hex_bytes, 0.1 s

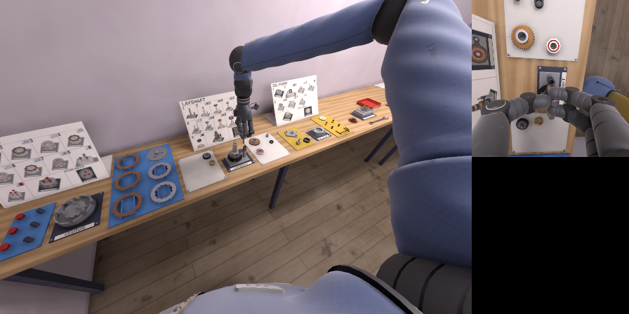R 39 511 673, 3 100 -6, 43 -7 -90, 0, tips 0 -11 158, 15 6 160, -15 6 160. Camera 1479, 0 71 71, 100 0 0

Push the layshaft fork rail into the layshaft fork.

7FD7FF8188008007FFFFF800800800800800800800800800
